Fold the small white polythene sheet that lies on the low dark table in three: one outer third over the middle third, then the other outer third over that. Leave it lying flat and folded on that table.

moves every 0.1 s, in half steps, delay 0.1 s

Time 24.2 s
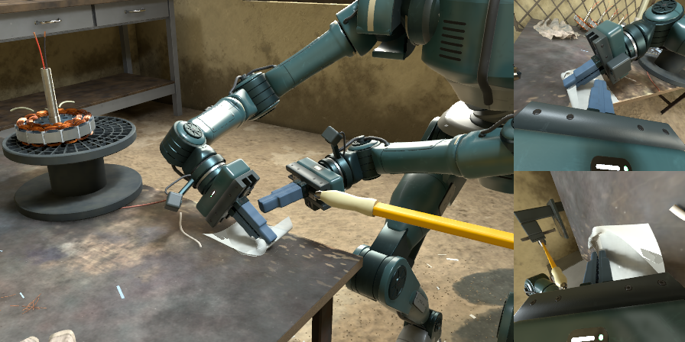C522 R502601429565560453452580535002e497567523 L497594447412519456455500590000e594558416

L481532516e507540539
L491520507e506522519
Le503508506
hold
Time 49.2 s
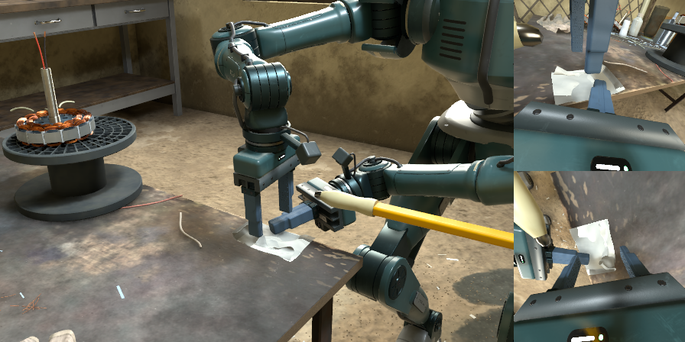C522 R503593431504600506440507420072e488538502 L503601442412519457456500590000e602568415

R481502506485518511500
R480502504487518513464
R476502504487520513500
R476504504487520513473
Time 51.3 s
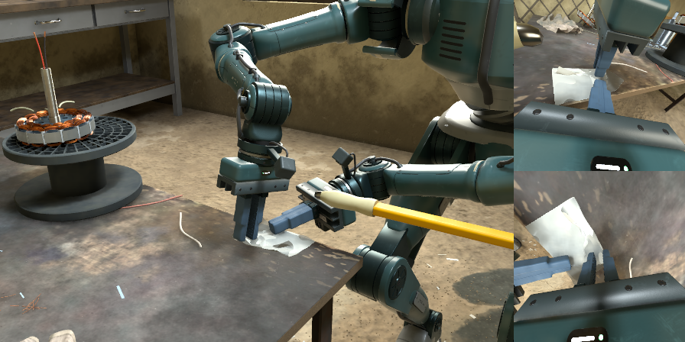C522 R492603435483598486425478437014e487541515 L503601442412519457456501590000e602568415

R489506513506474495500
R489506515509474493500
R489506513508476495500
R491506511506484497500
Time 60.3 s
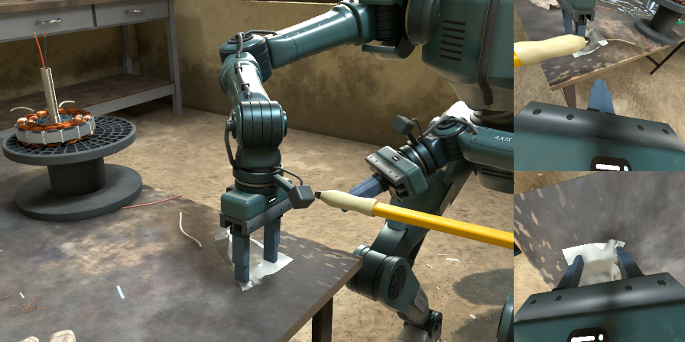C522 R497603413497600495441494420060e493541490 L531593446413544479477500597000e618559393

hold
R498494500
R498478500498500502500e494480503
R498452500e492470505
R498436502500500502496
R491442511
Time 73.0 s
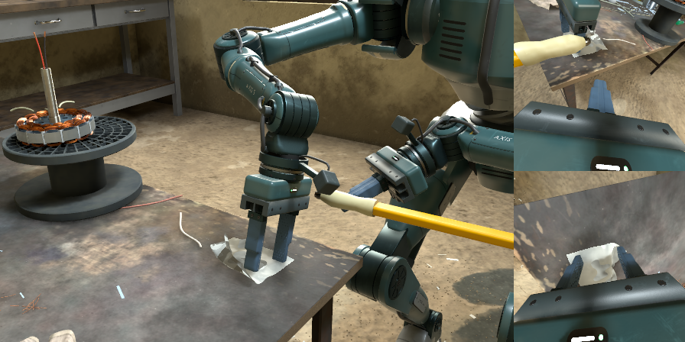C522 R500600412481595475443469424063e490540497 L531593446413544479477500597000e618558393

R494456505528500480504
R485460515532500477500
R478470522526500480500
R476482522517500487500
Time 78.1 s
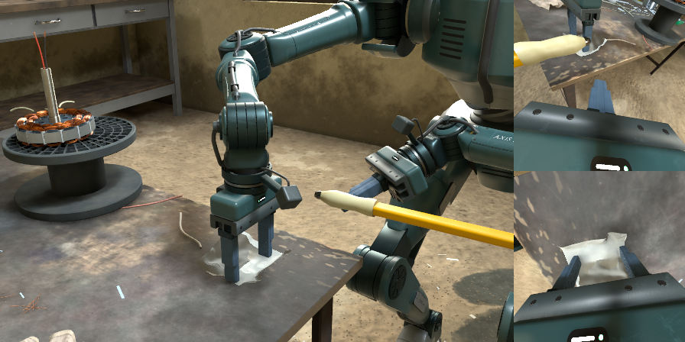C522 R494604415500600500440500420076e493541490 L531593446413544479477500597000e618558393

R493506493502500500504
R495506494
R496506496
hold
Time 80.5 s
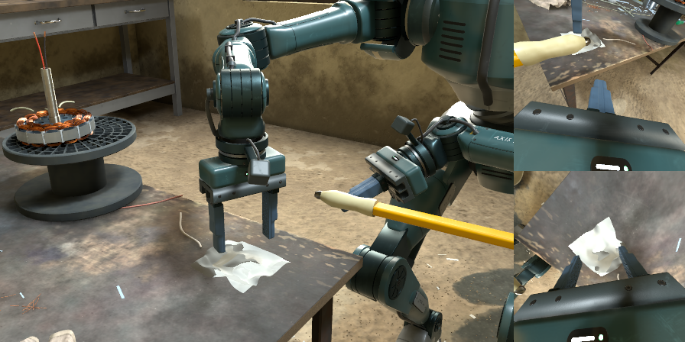C522 R493592413500600500408500460064e493536488 L531593446413544479477500597000e618559393

R496506500498582502480
R496504502500580502500
R498506502500580500489
R498504500500580500500
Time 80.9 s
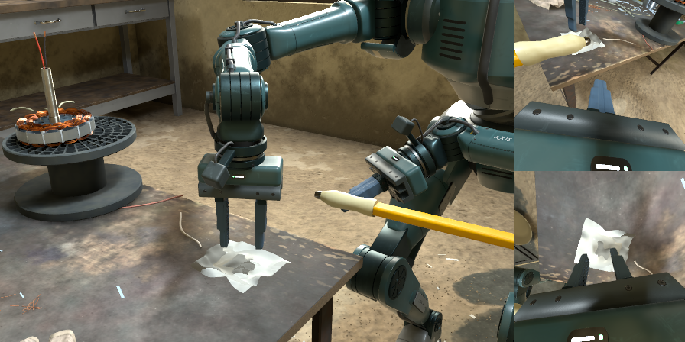C522 R492594414499600500404499527031e493537488 L531593446413544479477500597000e618558393

R498504502500580502490
R496504502500582502500e500500498
R498504504500582502489
R498504504500582502500
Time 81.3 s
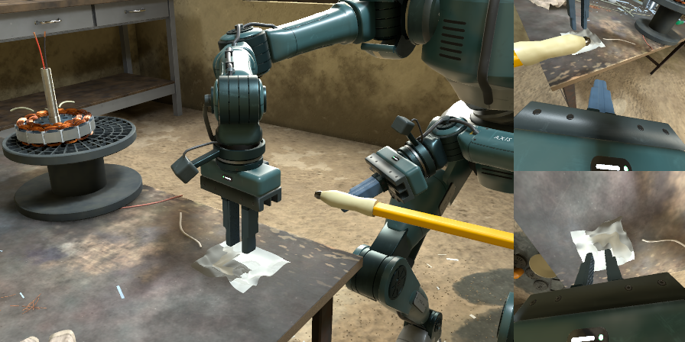C522 R491594414499600501431498572016e493538488 L531593446413544479477500597000e618558393

R498506506502584500495
R500508506502584500500
R500508506500582500495e500506502
R500508504500580500500e500504504
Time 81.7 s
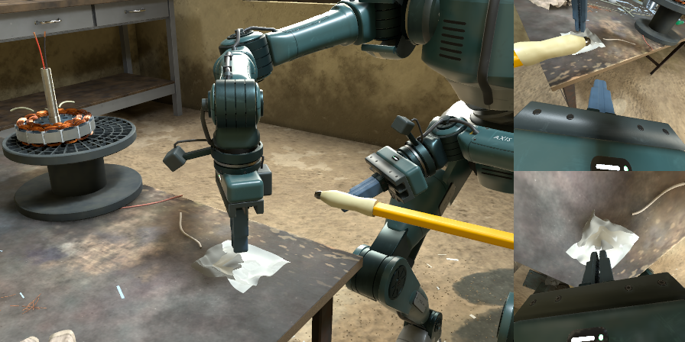C522 R491596415500600503486497599000e494540488 L531593446413544479477500597000e618558393

R500510506500580500500e500508504
R503518506500578500500e499512508
R501524506500570502500
R502528504500546502500
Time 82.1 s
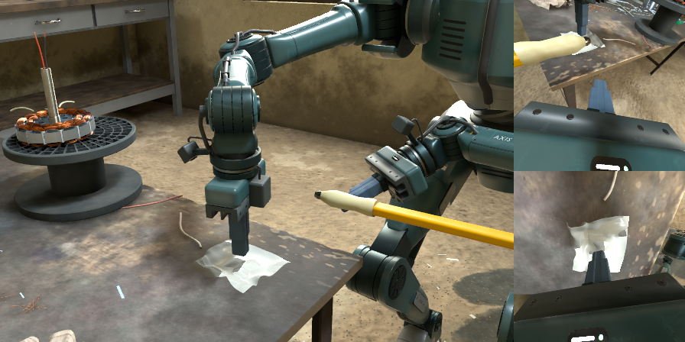C522 R491599416502600503543496590000e493541489 L531593446413544479477500597000e618558393

R500526502500522500500
R500520500500508500500
R500516500
hold
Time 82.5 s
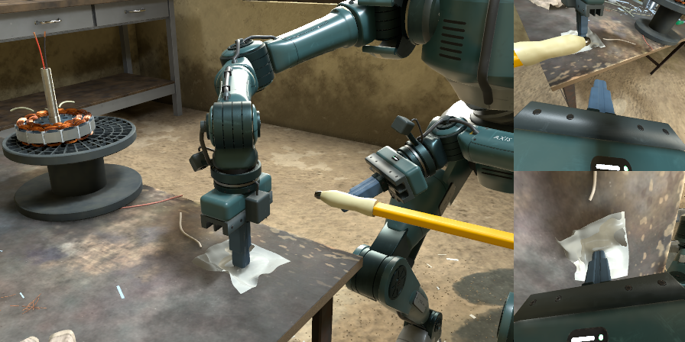C522 R491604417502600503557497582000e494544490 L531593446413544479477500597000e618558393

hold
hold
hold
hold
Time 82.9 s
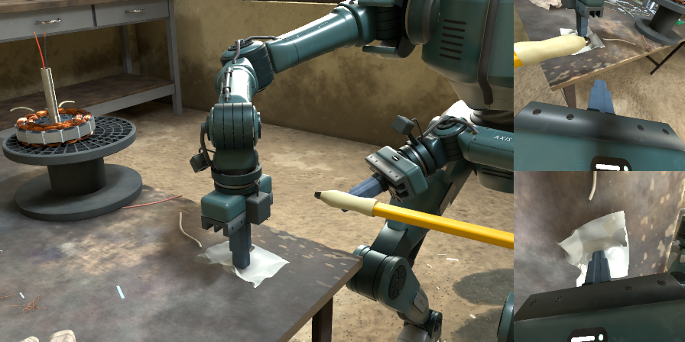C522 R491604417502600503557497582000e494544490 L531593446413544479477500597000e618558393

R502504500500488500500
R504504498500472500500
R508504495502448498500
R511504493502426498500
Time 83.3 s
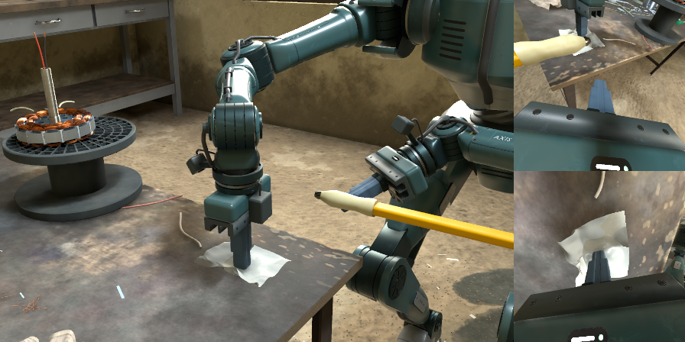C522 R492604416501600502545497589000e494544490 L531593446413544479477500597000e618558393

R509504493502410500500
R508504495500402500500e501492492
R506504495500398500500e498488496
R504504498502396500500
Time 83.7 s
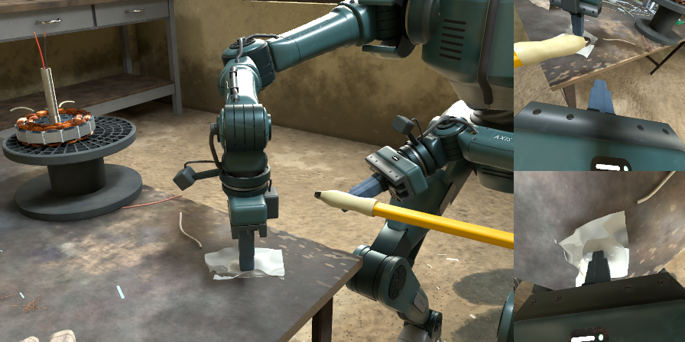C522 R493604415499600503481497598000e495543488 L531593446413544479477500597000e618558393

R504504502502396498500
R503506506502396498500
R503506510502394500500e493494511
R505506514502394500500e491492515
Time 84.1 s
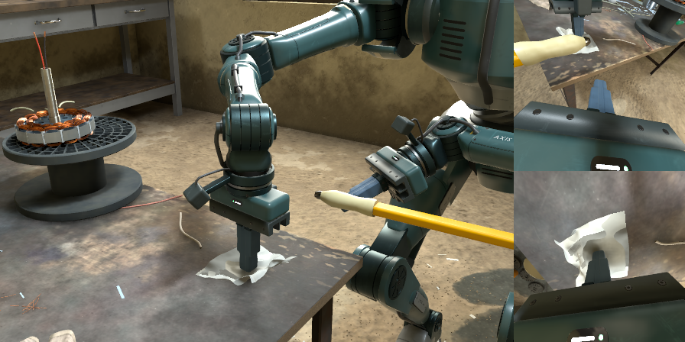C522 R494604415497600501418497558000e494542488 L531593446413544479477500597000e618558393

R504506520502396500500e488492521
R506506525502396500500e488494527
R507506531502398498500e487496533
R509506537502404498500e485492537
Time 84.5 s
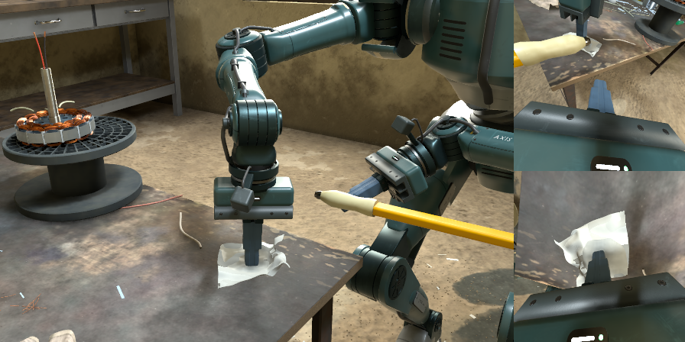C522 R495604419496600499401496485000e492540493 L531593446413544479477500597000e618558393

R512506545502412500500
R516506549502422500500
R516506551502440500500
R518506552502458500500
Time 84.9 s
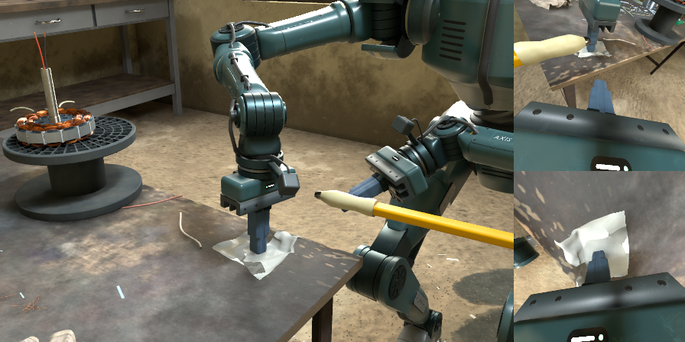C522 R498604428497600497427496432000e488538502 L531593446413544479477500597000e618559393

R520506550502476498500
R520506544502488498500
R517506534
R512506523
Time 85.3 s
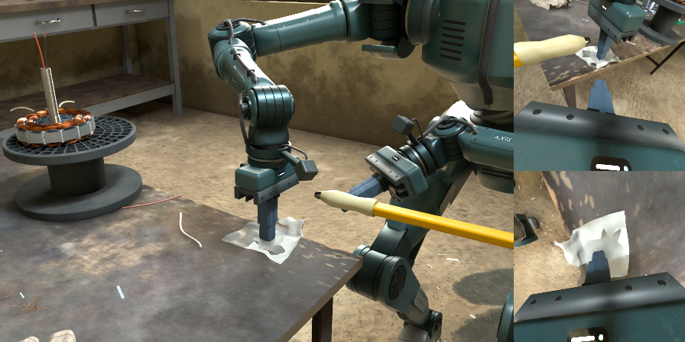C522 R502604437498600497439496421000e486538511 L531593446413544479477500597000e618558393

R507506513
hold
R500506504
hold
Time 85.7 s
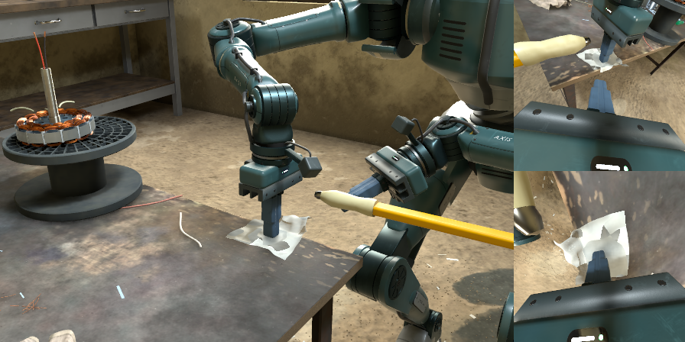C522 R503604439498600497439496421000e486538513 L531593446413544479477500597000e618558393

hold
hold
hold
hold
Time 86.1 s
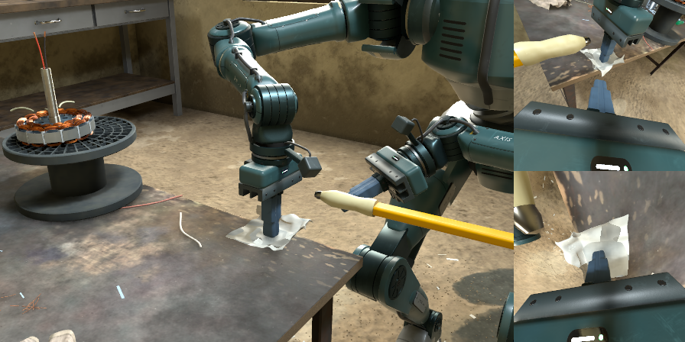C522 R503604439498600497439496421000e486538513 L531593446413544479477500597000e618558393

hold
hold
hold
hold
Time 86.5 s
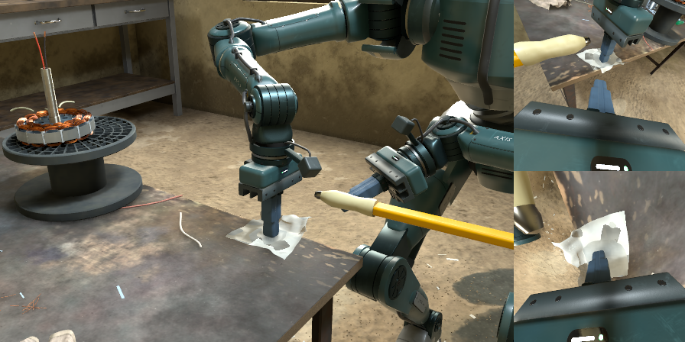C522 R503604439498600497439496421000e486538513 L531593446413544479477500597000e618558393

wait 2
R498506500 L471498514498494506500
R496506496500496500500 L439496529495486516500e447526554
R491506489500492500500 L419498531492478523500e433534579
R485506483500490502500 L414502523490474527500e436536591
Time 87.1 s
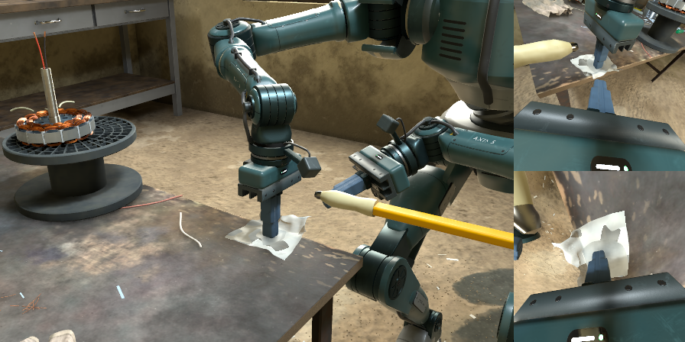C522 R502604439499600497440497420000e486538513 L523592449411537472470501595000e612561399

R484506481500488502500 L415506509490476525500e447526582
R485506483500488500500 L418508493492484519500e458512565
R489506485 L433510480495492510500e473500538
R493506491500496500500 L452510478e485494517
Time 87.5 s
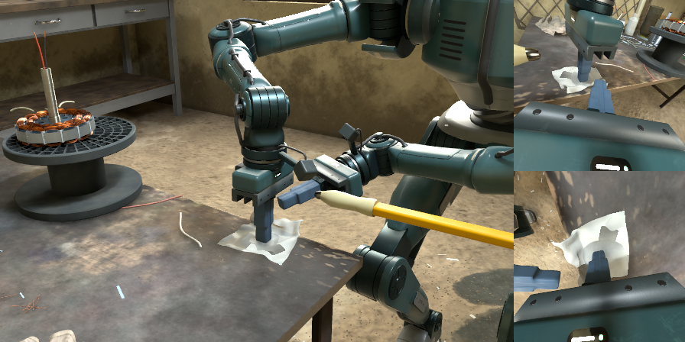C522 R500604435499600497446497416000e487538510 L505594450412520457456501590000e601567416

R496506496 L469508483e491496507
L483506491e496498504
R498506500 Le498498500
hold
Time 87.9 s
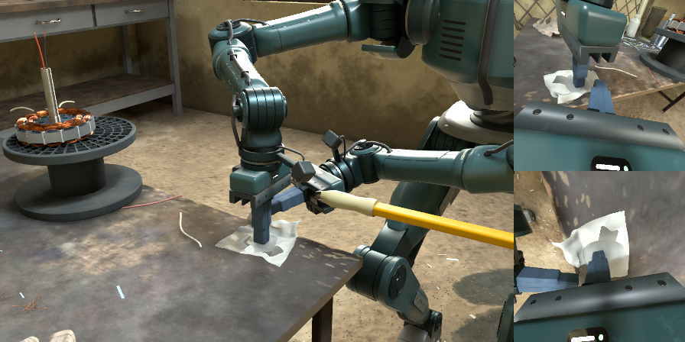C522 R499604434499600497447496415000e487538509 L499595447412520456456501590000e598566418

hold
L493500493
L485498489
R498506498 L487504491
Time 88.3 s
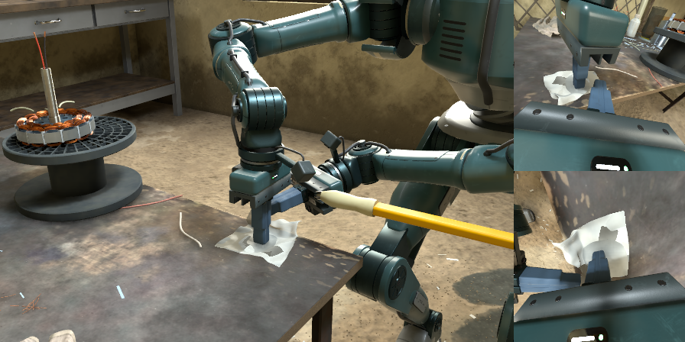C522 R499604434499600497447496415000e487538509 L498595446412520456456501590000e598566418

R496506496 L494512498
R495506494 L498518500
R495506494 L500518500
R494506496 L500518500
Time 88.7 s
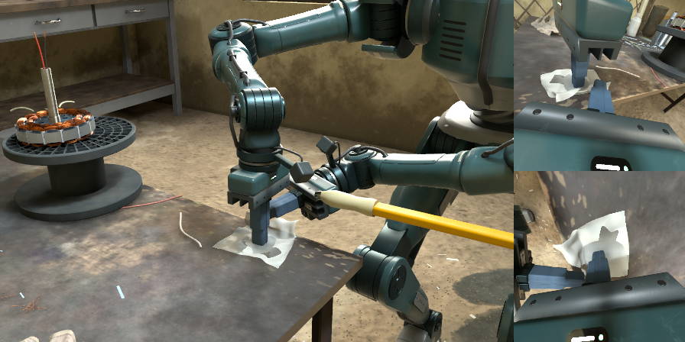C522 R498604433499600497447497415000e487538508 L497598446412520456456501590000e598567419

R496506498 L500516500
L500514500
L500510500
hold
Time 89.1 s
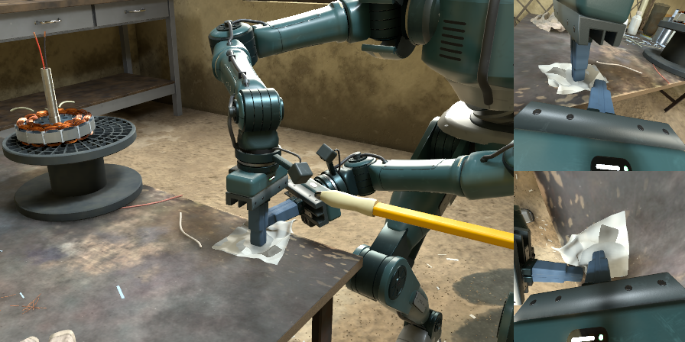C522 R498604432499600497447496415000e487538508 L497601445412520456456501590000e598568420

hold
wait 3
L506500502
L511494507502500500500
L517486513502500498500e501494492
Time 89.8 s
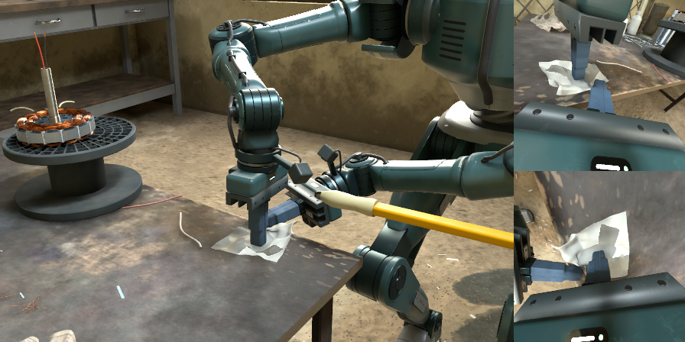C522 R498604432499600497447496415000e487538508 L498601446412520456456501590000e598568420

L523480518503500492500e499490488
L526476520505500488500e501490486
L526474520507500485500e501490488
L521480518507500487500e499492492
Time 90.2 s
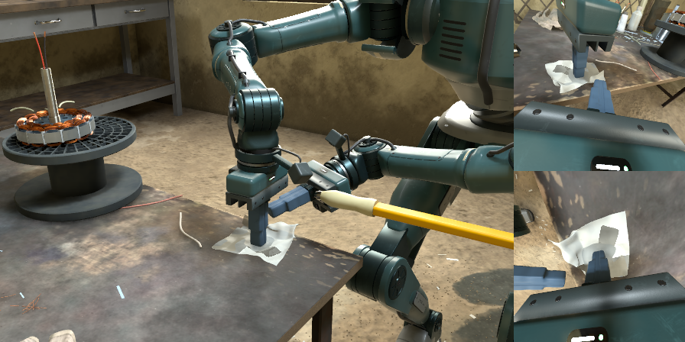C522 R498604432499600497447496415000e487538508 L503596450413526457456501590000e599567418

L513488509505500490500
L506496502
hold
hold
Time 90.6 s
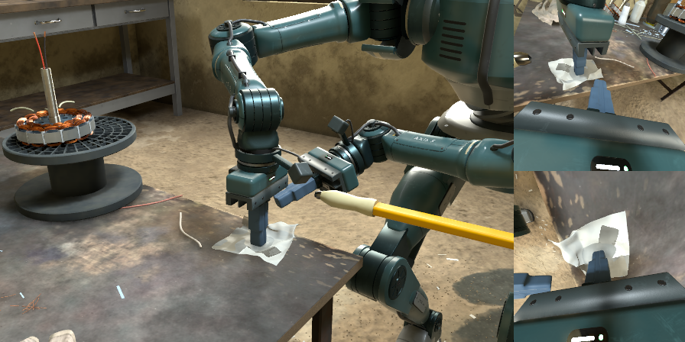C522 R498604432499600497447496415000e487538508 L505594452415533458456501590000e599565416

hold
R500506500508498497510
R498506500515498493518
R498504500510500495500
R500506502504500498518
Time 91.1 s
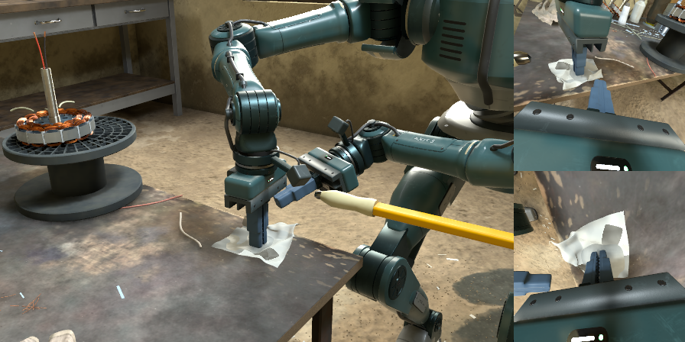C522 R498604432501600502448502415008e487538505 L505594452415533458456501590000e599565416

R502506504500500500500
R503506506500500500507 L500500500
R503506508
R503506508502498498508
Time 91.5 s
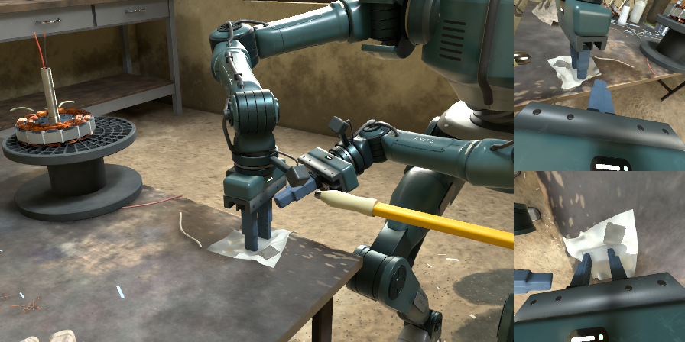C522 R498604433502600502447503415033e487538505 L505594452415533458456501590000e599565416

R505506510
R505506510500500500509
R507506513500500502500
R505506510500500502500
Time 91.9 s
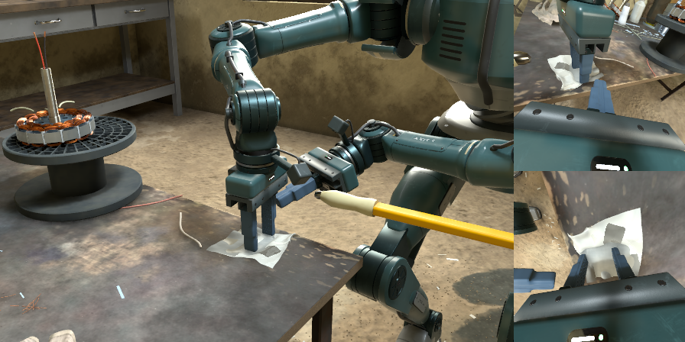C522 R499604434502600502447503415049e487538507 L505594452415533458456501590000e599565416

R503506508
R502506504
hold
hold
R502508502500500500500
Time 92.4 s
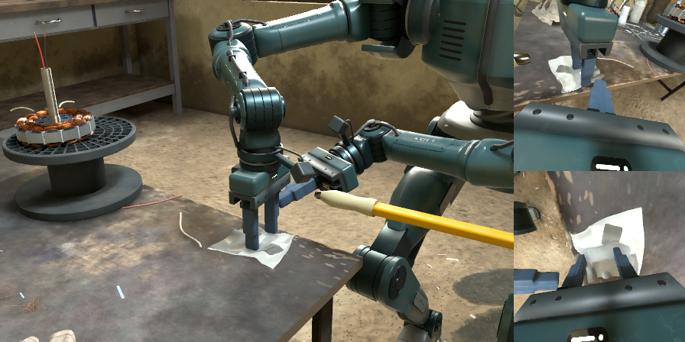C522 R499604435501600501447501415050e487538508 L505594452415533458456501590000e599565416

R502510502
R502510504500498500500
hold
hold
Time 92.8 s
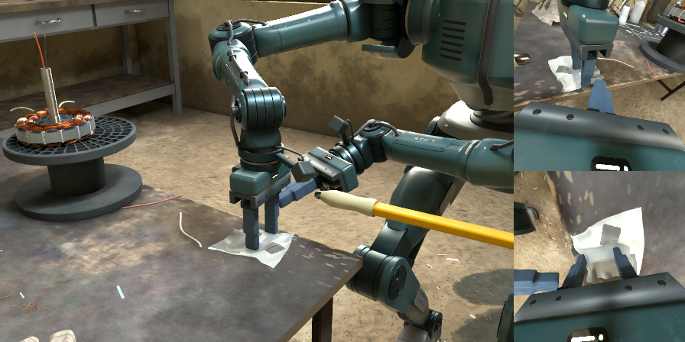C522 R499604435500600499448500415049e487538509 L505594452415533458456501590000e599565416

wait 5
R502508502502500498504
R502508504
R503508506502500500508
hold
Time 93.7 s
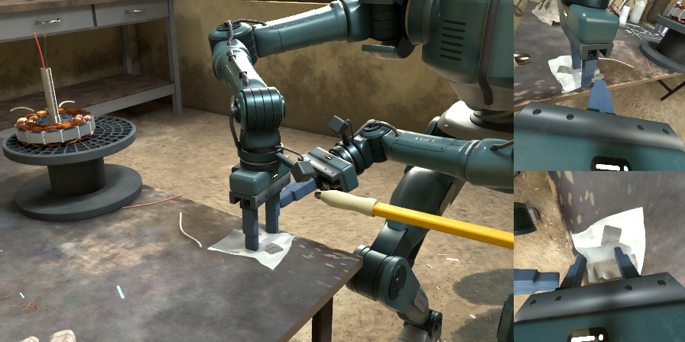C522 R499604435501600500447500415054e487538509 L505594452415533458456501590000e599565416

R503508506502500498504
R503508508
R503508508
hold
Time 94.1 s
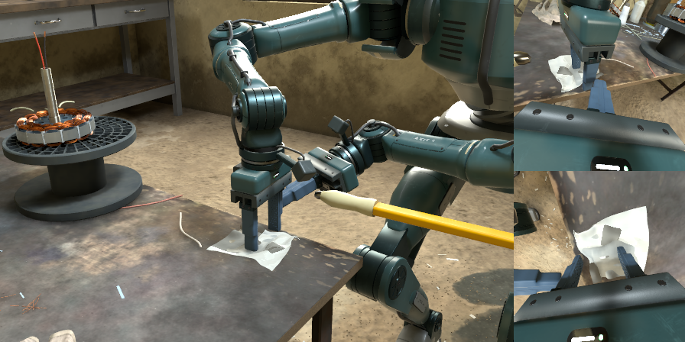C522 R500604436501600499447500415063e487538509 L505594452415533458456501590000e599565416

hold
hold
R502496504
R502482504504498498488
R494474498e499484492
